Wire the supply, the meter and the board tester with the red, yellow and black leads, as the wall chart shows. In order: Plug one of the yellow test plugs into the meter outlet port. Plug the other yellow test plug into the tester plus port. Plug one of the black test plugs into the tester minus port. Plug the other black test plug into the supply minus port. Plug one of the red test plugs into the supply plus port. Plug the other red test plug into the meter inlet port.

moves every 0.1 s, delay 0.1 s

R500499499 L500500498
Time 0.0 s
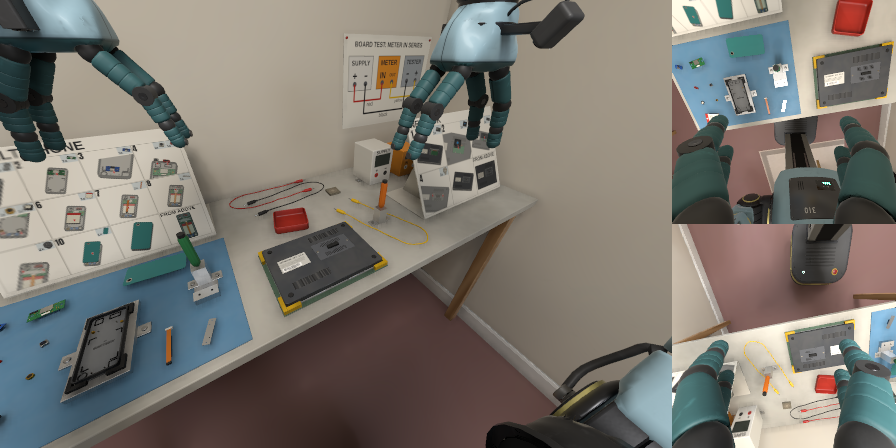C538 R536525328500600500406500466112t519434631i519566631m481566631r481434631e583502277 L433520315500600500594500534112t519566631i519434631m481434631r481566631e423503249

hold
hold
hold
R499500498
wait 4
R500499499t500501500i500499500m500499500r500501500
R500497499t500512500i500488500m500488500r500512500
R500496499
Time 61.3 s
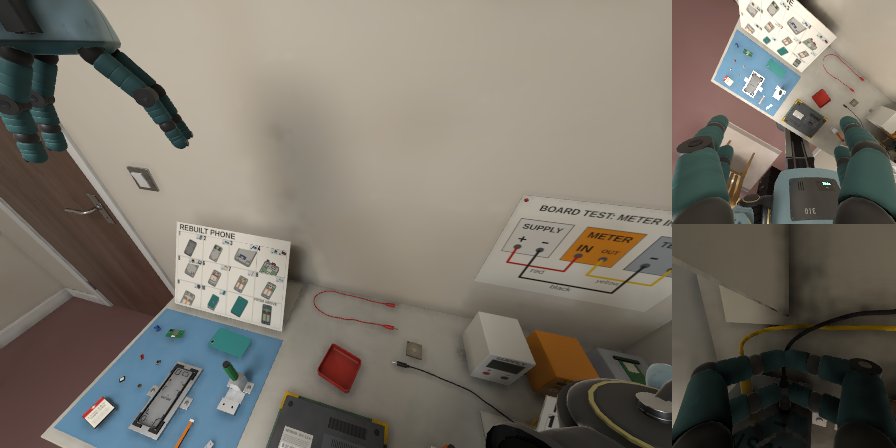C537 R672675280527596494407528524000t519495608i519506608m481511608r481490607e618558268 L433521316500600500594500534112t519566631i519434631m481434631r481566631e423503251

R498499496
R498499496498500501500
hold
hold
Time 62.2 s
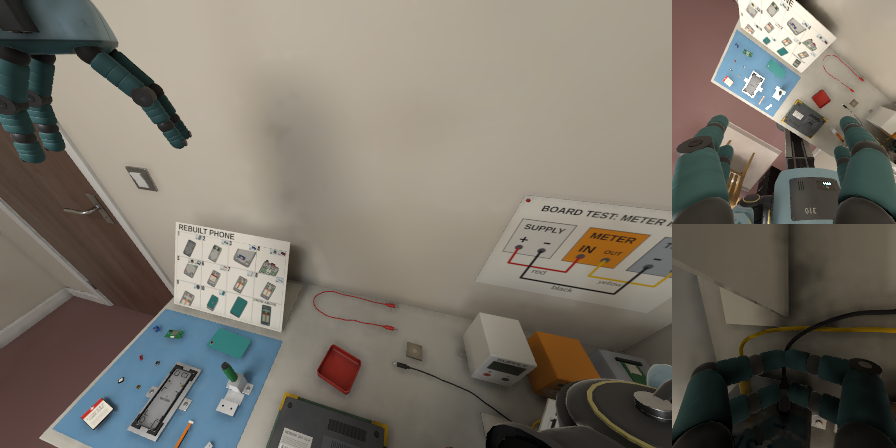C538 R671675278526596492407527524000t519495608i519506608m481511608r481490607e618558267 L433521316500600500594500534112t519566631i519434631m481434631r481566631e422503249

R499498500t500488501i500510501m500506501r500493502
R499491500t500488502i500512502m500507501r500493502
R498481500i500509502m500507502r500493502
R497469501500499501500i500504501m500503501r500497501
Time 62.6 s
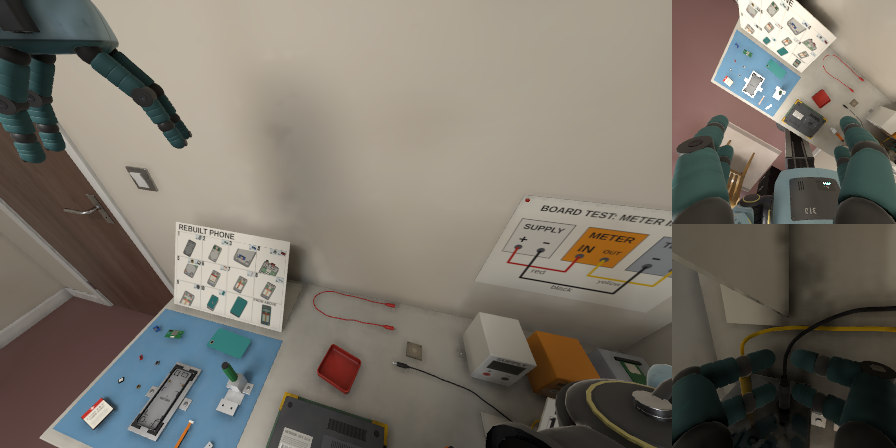C538 R671673278526596492407527524017t519483609i519516609m481517609r481483609e618556266 L433521316500600500594500534112t519566631i519434631m481434631r481566631e422503249

R495459505500498501500r500499500
R491453511499496502500
R487450518498494503500t500501500
R479451528498492504500
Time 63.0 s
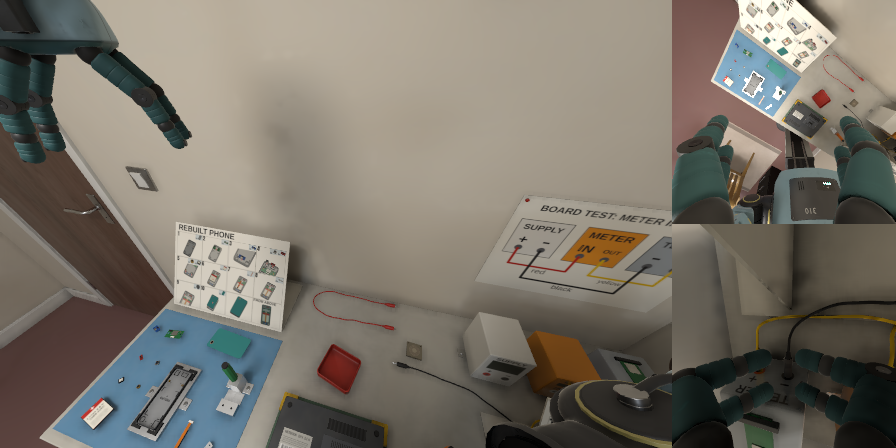C538 R669660281525596492406526520019t519482609i519517609m481518609r481482609e618545259 L433521316500600500594500534112t519566631i519434631m481434631r481566631e422503250

R471453535498489505500
R459459538499486505500
R450465536500484505500
R440472531501482505500
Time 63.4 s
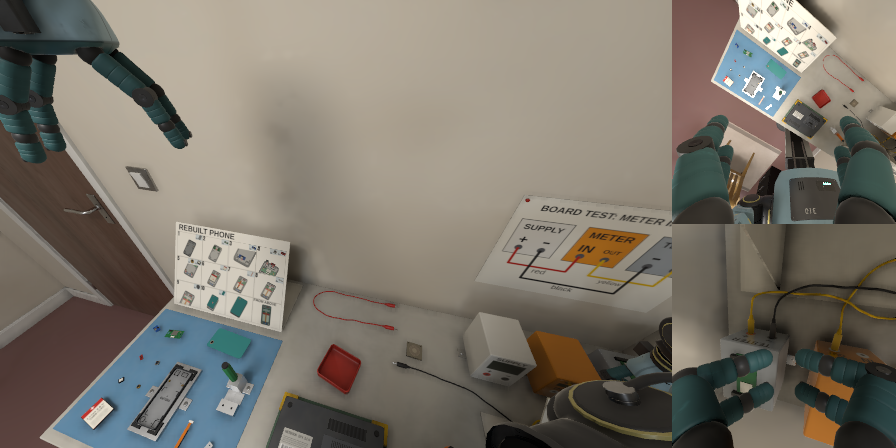C538 R658646293522597493403522507018t519483609i519517609m481518609r481482609e616535255 L433521316500600500594500534112t519566631i519434631m481434631r481566631e422503249

R434478526501481505500
R430483521501480505500
R427487516501479505500
R426490513501479505500
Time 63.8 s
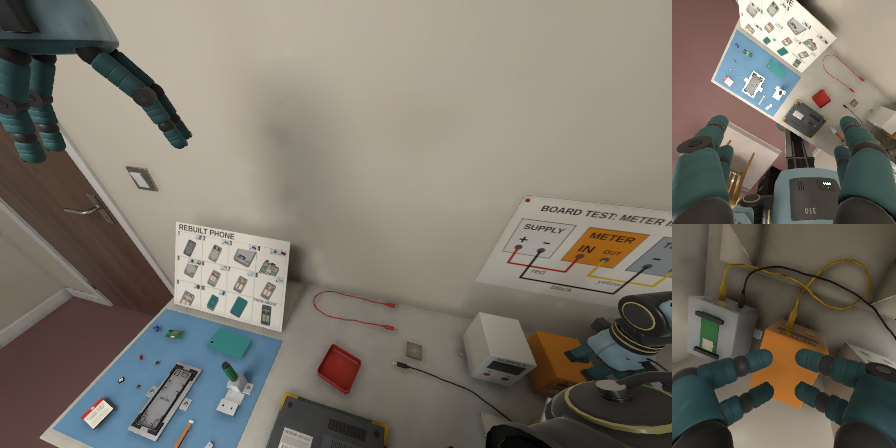C538 R637640301519598498403518486018t519483609i519517609m481518609r481482609e613528253 L433521316500600500594500534112t519566631i519434631m481434631r481566631e422503249

R424493510501479505500
R424496509501479505500
R423499507501479504500
R424503506500478504500
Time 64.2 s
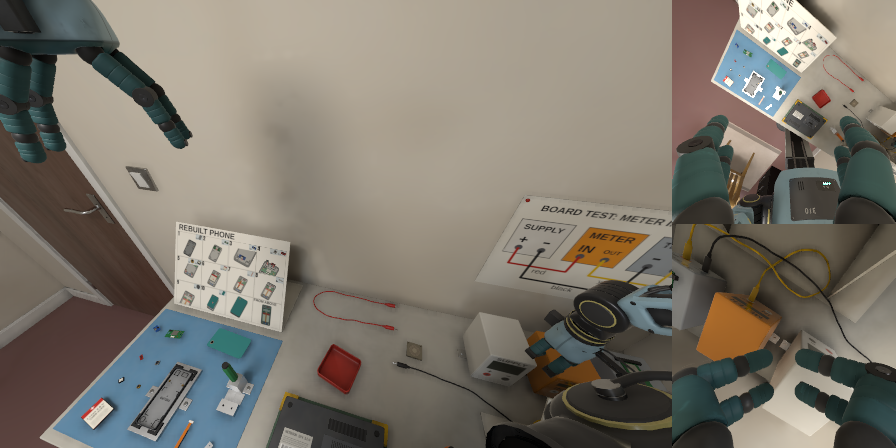C538 R614638304515599503408515464018t519483609i519517609m481518609r481482609e612525254 L433521316500600500594500534112t519566631i519434631m481434631r481566631e422503249

R424506506499478504500
R425512506499477504500
R427517506499477504500
R429524506498477504500
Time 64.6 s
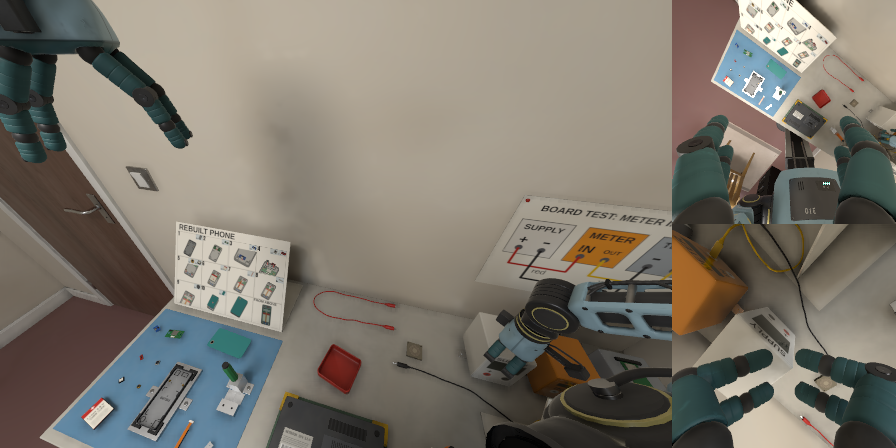C538 R590642307511599505419511442018t519483609i519517609m481518609r481482609e614531261 L433521316500600500594500534112t519566631i519434631m481434631r481566631e422503249

R433531506498477504500
R438539507498477504500
R443546507498477504500
R446551508498477504500
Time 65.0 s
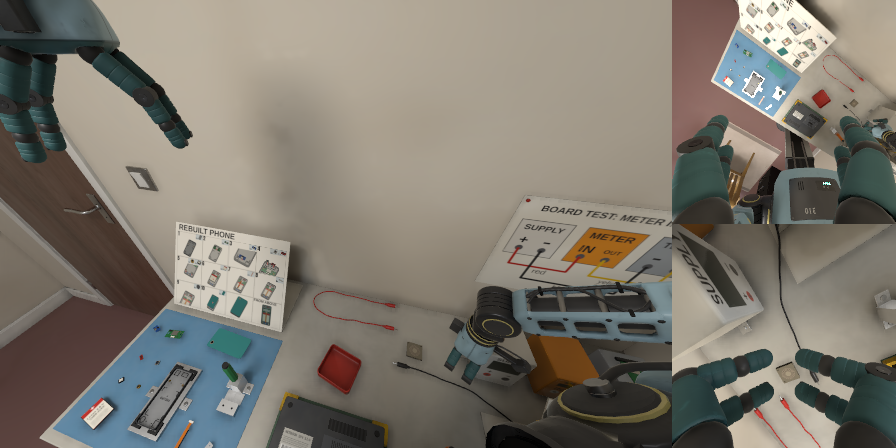C538 R570653309506600503436506423018t519483609i519517609m481518609r481482609e616550274 L433521316500600500594500534112t519566631i519434631m481434631r481566631e422503249

R451554507498478504500
R456552507498480503500
R463548505498482503500
R471538504498486502500
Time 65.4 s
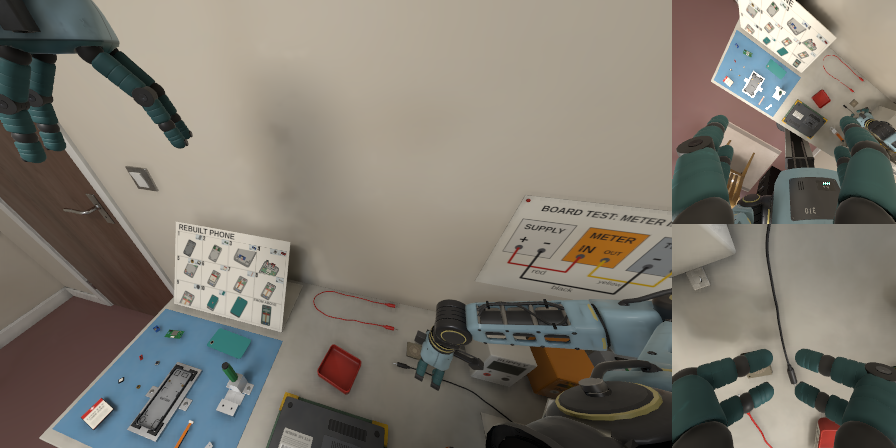C538 R556670312501600501455501411018t519483609i519517609m481518609r481482609e611572282 L433521315500600500594500534112t519566631i519434631m481434631r481566631e422503249

R479528503499490501500
R488516501500494501500
hold
R498502499
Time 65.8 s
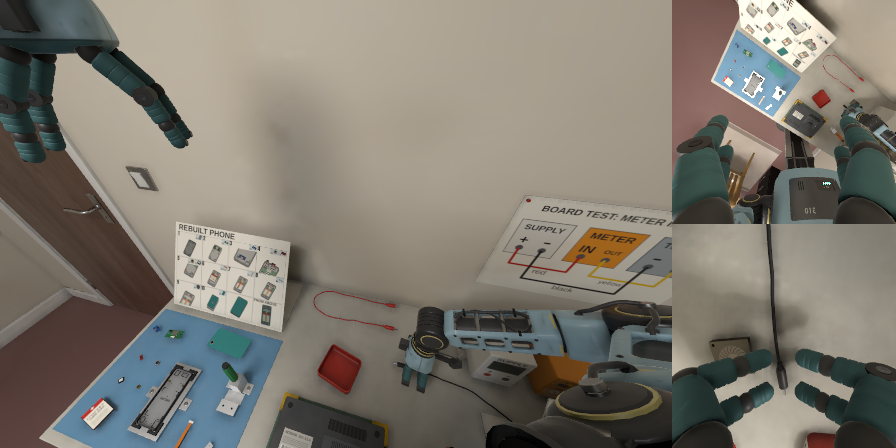C538 R551677313500600500463500407018t519483609i519517609m481518609r481482609e607580284 L433521315500600500594500534112t519566631i519434631m481434631r481566631e423503249

hold
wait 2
R500502500
R501505500
R502507501500501500500
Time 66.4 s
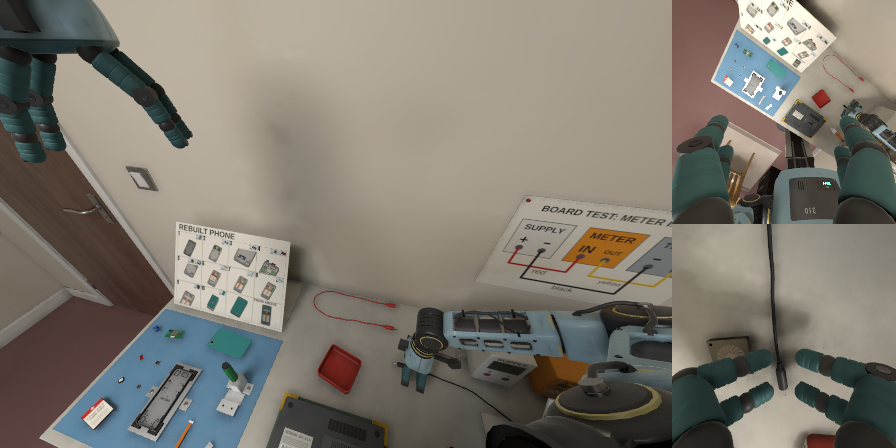C538 R551678313500600500463500407018t519483609i519517609m481518609r481482609e607580285 L433521316500600500594500534112t519566631i519434631m481434631r481566631e422503249

R502508501
R502508501
R501508500
R500508500
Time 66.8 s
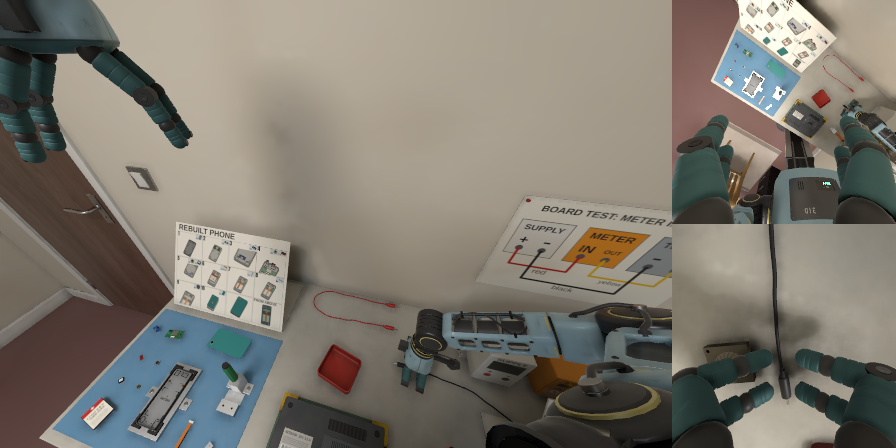C538 R551681314500600500463500407018t519483609i519517609m481518609r481482609e606581285 L433521316500600500594500534112t519566631i519434631m481434631r481566631e422503249

R500508499
R500508499
R500508499
hold
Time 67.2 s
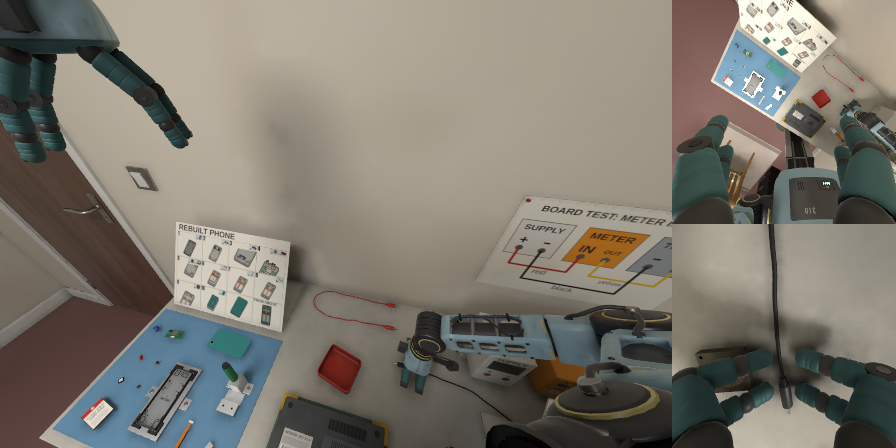C538 R551683314500600500462500407018t519483609i519517609m481518609r481482609e606583285 L433521316500600500594500534112t519566631i519434631m481434631r481566631e422503249

Rt500499500
hold
Rt500499501
Rr500500501
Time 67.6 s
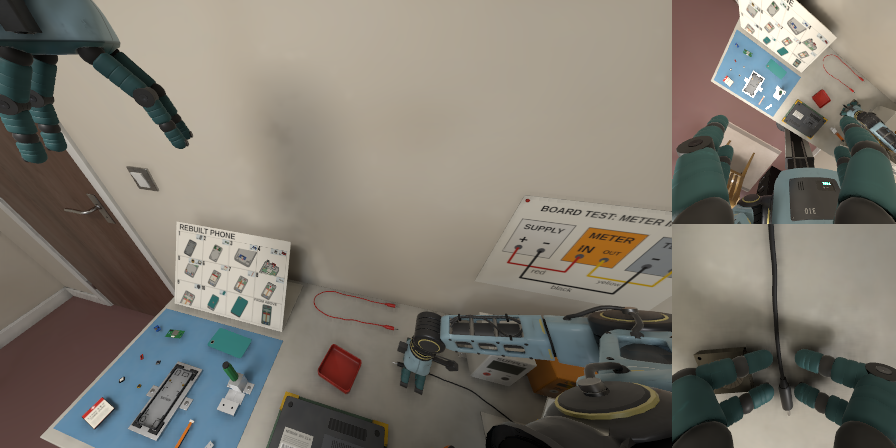C537 R551684314500600500462500407018t519483608i519517608m481517608r481483608e606583285 L433521316500600500594500534112t519566631i519434631m481434631r481566631e423503250

Ri500501501
Rt500504501i500496501m500496501r500504501
hold
Rt500504501i500496501m500496501r500504501
Rt500504501i500496501m500496501r500504501
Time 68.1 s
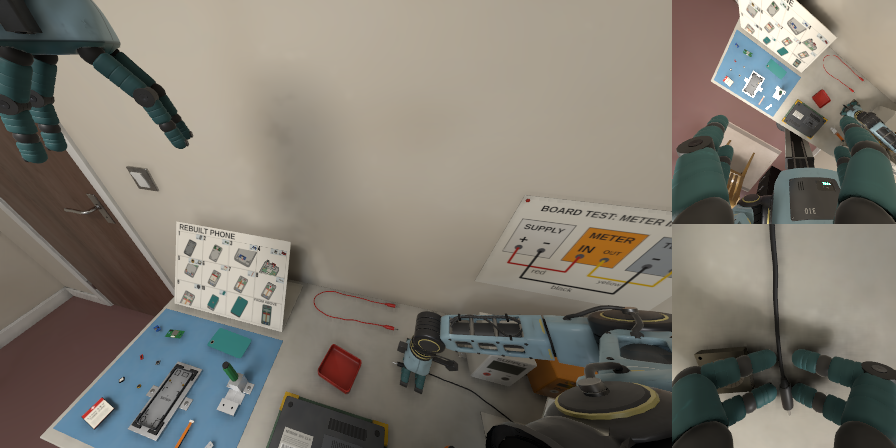C537 R551684314500600500462500407010t519487608i519513608m481514608r481486608e606583285 L433521316500600500594500534112t519566631i519434631m481434631r481566631e423503250

Rt500504501i500496501m500496501r500504501
Rt500504501i500496501m500501501r500499501
Rt500504501i500496501
Rt500504501i500496501
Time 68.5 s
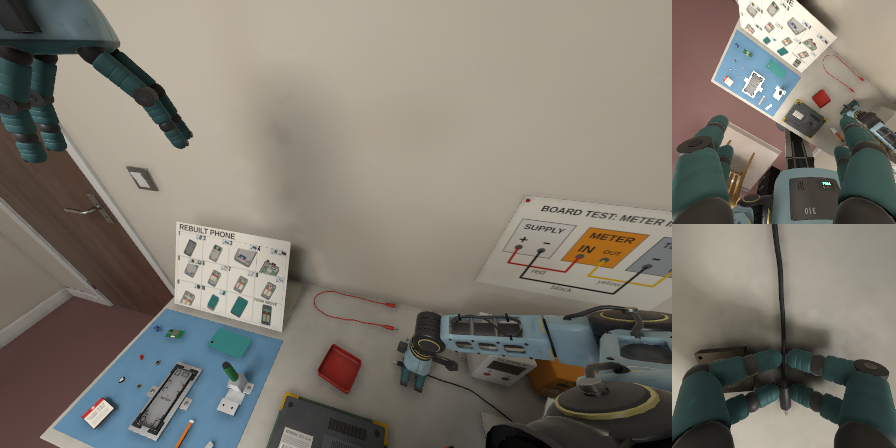C537 R551684314500600500463500407000t519492608i519509608m481512608r481488608e606583285 L433521316500600500594500534112t519566631i519434631m481434631r481566631e423503250

Rt500504501i500496501
Rt500505501i500496501
Rt500501500i500499500r500500501
Rt500503497i500494496m500494497r500506497
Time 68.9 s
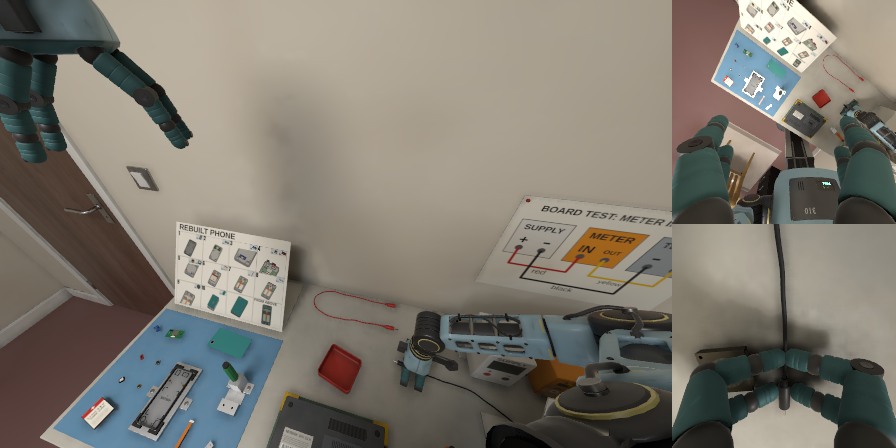C537 R551684314500600500463500407000t519495609i519508609m481513609r481487609e606583285 L433521316500600500594500534112t519566631i519434631m481434631r481566631e423503250

Rt500506495i500489492m500488493r500511493
Rt500509493i500486489m500486490r500514490
hold
R500500498
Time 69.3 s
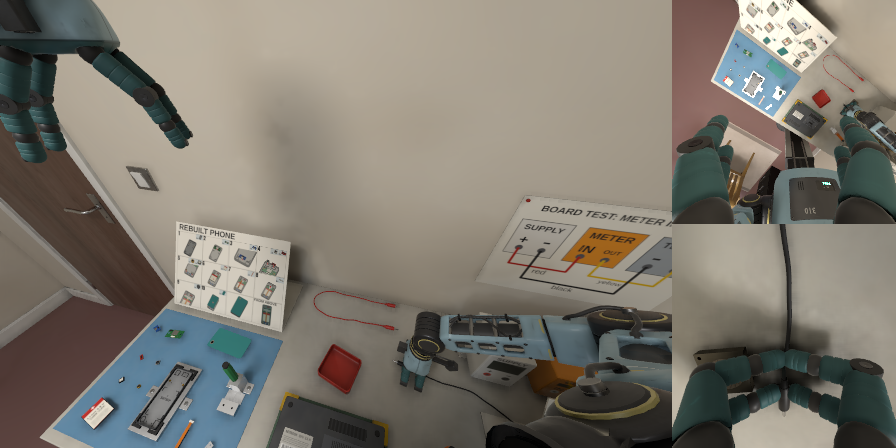C538 R551684314500600500462500407000t519495608i519507608m481511607r481490607e606583285 L433521316500600500594500534112t519566631i519434631m481434631r481566631e423503250

R500496498t500508494
R500492498
R500486499
R500483499
R499483499
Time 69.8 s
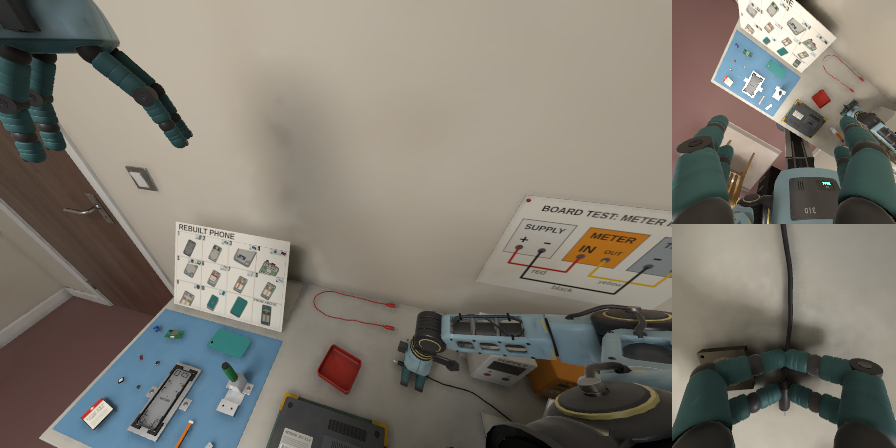C538 R551681314500600500462500407000t519495608i519507608m481511607r481490607e607581284 L433521315500600500594500534112t519566631i519434631m481434631r481566631e422503249

R499488499
R499493499
R500497499
hold
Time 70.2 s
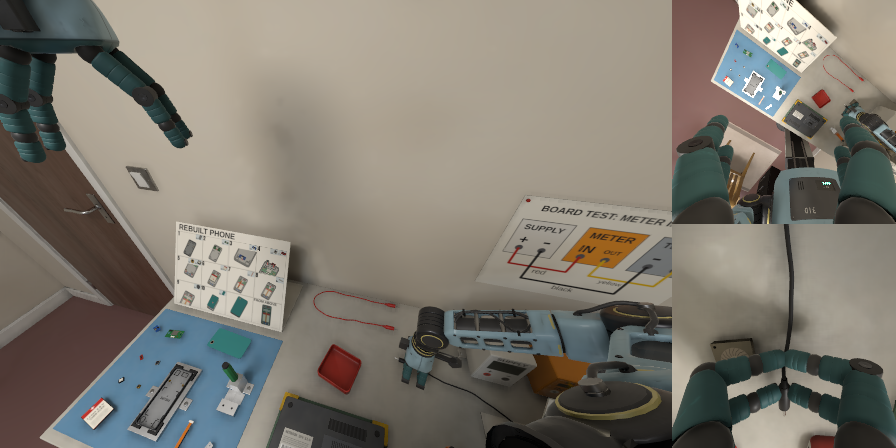C538 R551678314500600500462500407000t519495608i519507608m481511607r481490607e607580284 L433521316500600500594500534112t519566631i519434631m481434631r481566631e423503249

hold
hold
R500491497500502499500
R501482495501504499500
R504477490501511498500
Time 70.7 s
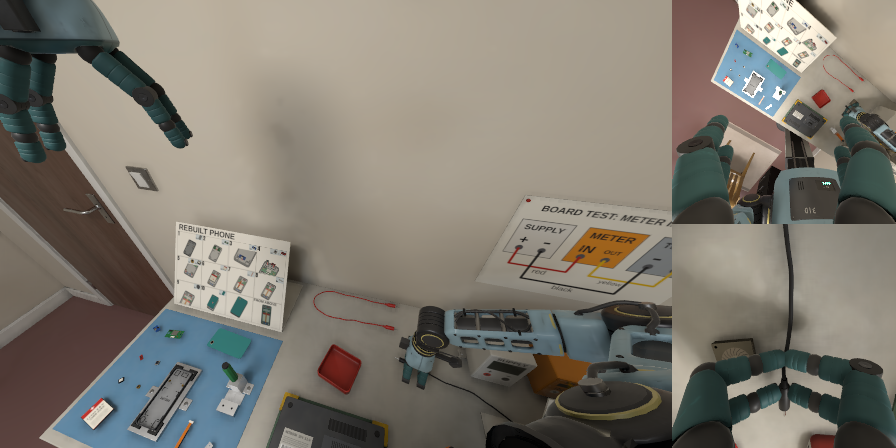C538 R551677313500600500462500408000t519495608i519507608m481511607r481490607e608578284 L433521315500600500594500534112t519566631i519434631m481434631r481566631e422503249

R508478484502518497500
R513485476502528495500
R518493470501537493500
R524501466500543491500
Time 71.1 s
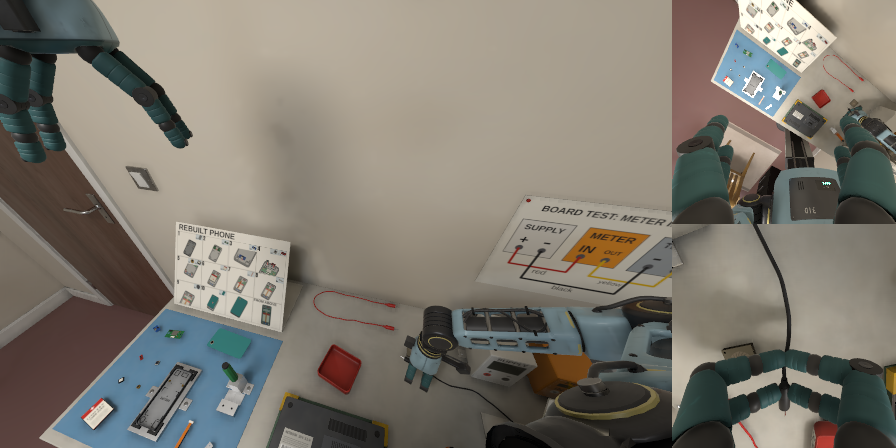C538 R554670308504600502443504418000t519495608i519507608m481511607r481490607e611572282 L433521315500600500594500534112t519566631i519434631m481434631r481566631e422503249

R530507464498546490500
R539510465497547489500
R546511468495546490500
R553510472496543492500
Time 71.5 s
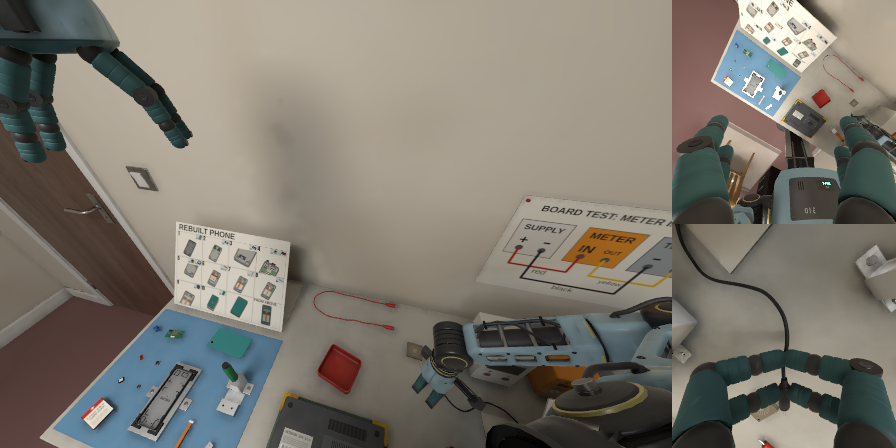C538 R565673298513599496411510455000t519495608i519507608m481511607r481490607e613569280 L433521316500600500594500534112t519566631i519434631m481434631r481566631e423503249

R558507477497539494500
R564504482501534496500
R568502486504530497500
R566500491507525498500
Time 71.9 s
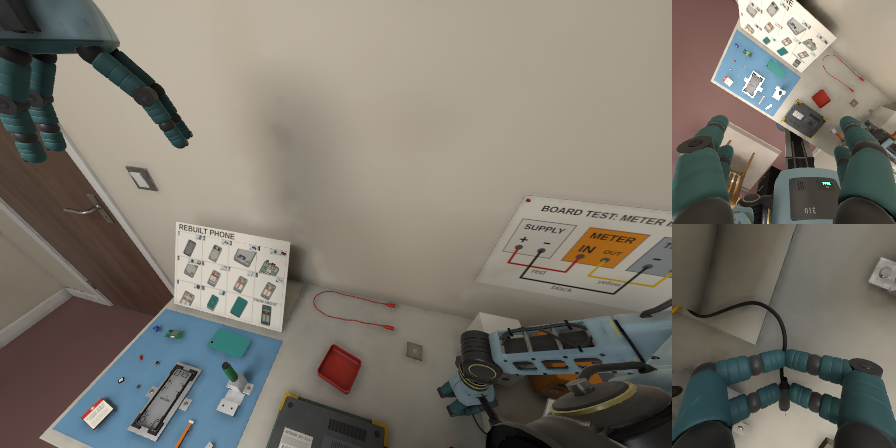C538 R583675291516598487401515495000t519495608i519506608m481511607r481490607e615558277 L433521316500600500594500534112t519566631i519434631m481434631r481566631e422503249

R560498494509521498500e502468491
R547497497509515498500e502478490
R534497498507511499500e501485493
R520497498505506499500
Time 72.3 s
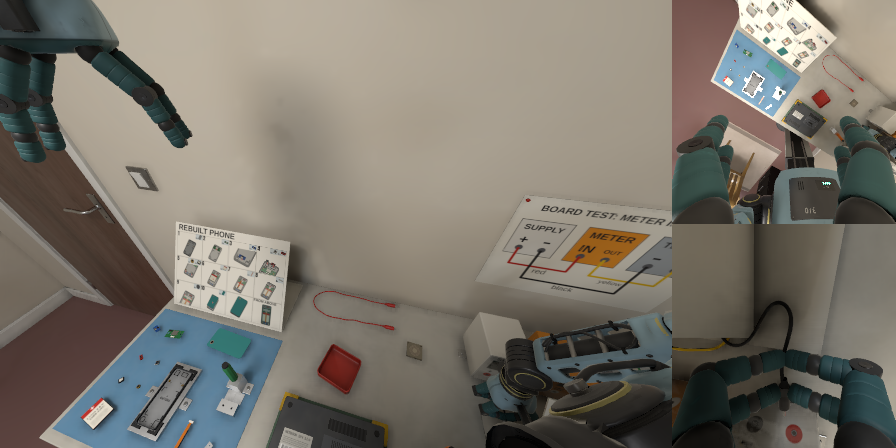C538 R601675289515599492403516519000t519495608i519506608m481511607r481490607e616549274 L433520316500600500594500534112t519566631i519434631m481434631r481566631e422503249

hold
R503499499
hold
hold
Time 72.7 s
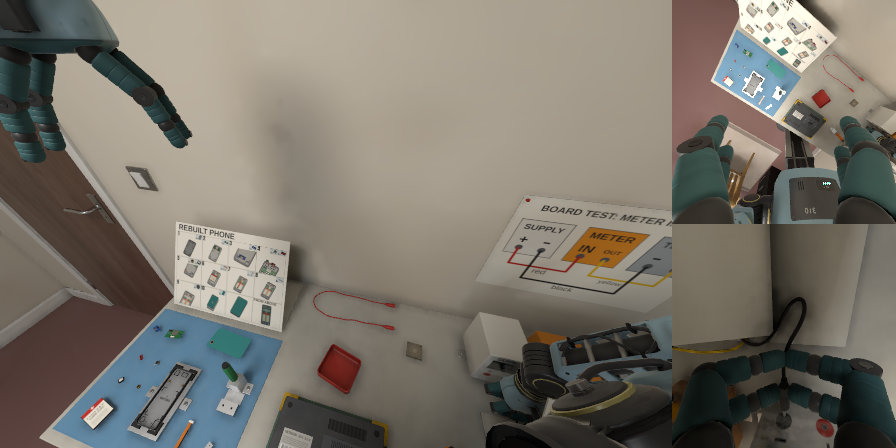C538 R605675289515599495404516523000t519495608i519506608m481511607r481490607e616548274 L433521316500600500594500534112t519566631i519434631m481434631r481566631e422503249

hold
R499497499
R500496499
R500497501
R501500503
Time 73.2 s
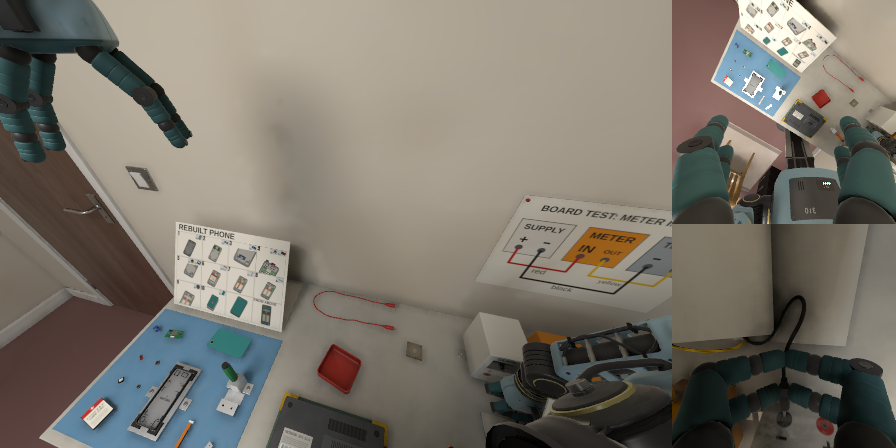C538 R605674290515599495404516523000t519495608i519506608m481511607r481490607e615548274 L433521316500600500594500534112t519566631i519434631m481434631r481566631e422503249

R501502505
R501503505
R501503506
R501502506501500500500
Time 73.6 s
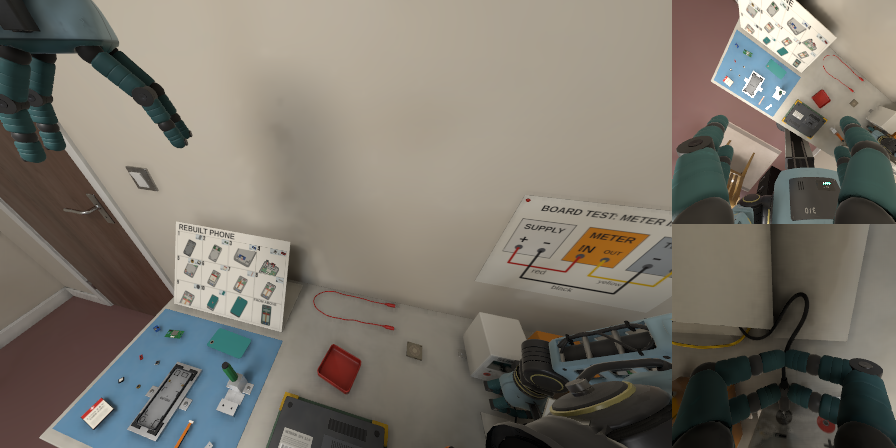C538 R606675292515599495404516523000t519495608i519506608m481511607r481490607e616549274 L433521316500600500594500534112t519566631i519434631m481434631r481566631e422503249

R501500505
R501499506502500500500
R501499507
R502500508
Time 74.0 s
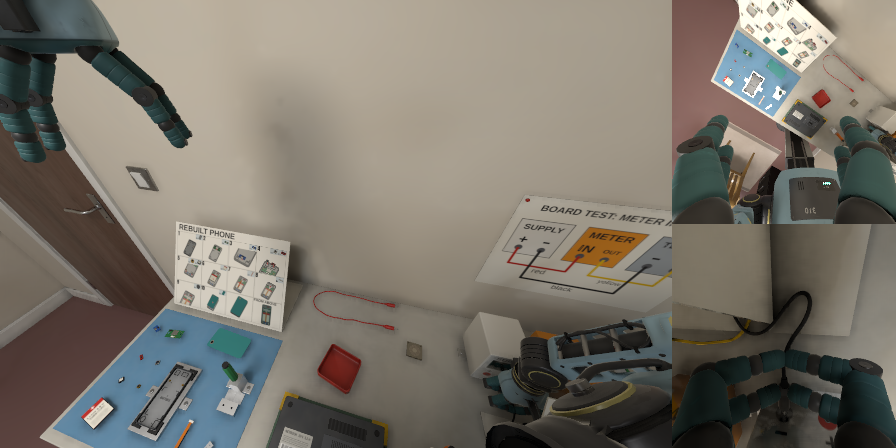C537 R606675294515599496404516523000t519495608i519506608m481511607r481490607e616549275 L433521316500600500594500534112t519566631i519434631m481434631r481566631e423503250

R502500509
R502499511
R502499511
R502500510
